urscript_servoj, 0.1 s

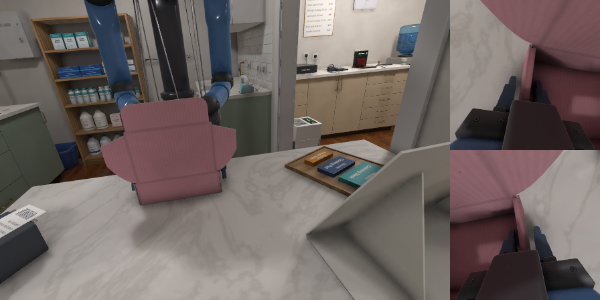R joints -19 -5 96 -11 -60 21, 507 -108 30, 54 1 -84, 1 -100 0, 35. L joints -18 -5 95 -10 -60 20, 506 115 24, 53 -1 -85, -1 -100 1, 35. Torso joints 830. Base. Camera 1106 72 378, -91 11 -41, 16 98 -8
servoj([-0.3300, -0.0843, 1.6696, -0.1955, -1.0419, 0.3716]) # right
rq_move(161) # right
servoj([-0.3103, -0.0815, 1.6587, -0.1759, -1.0508, 0.3523]) # left
rq_move(159) # left
set_torso([0.830])
set_base([0.000, 0.000, 0.0000])

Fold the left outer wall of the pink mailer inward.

servoj([-0.3232, -0.0554, 1.7708, -0.1633, -1.2255, 0.3386]) # right
servoj([-0.3070, -0.0671, 1.7581, -0.1676, -1.1887, 0.3318]) # left
set_base([0.000, 0.000, 0.0004])
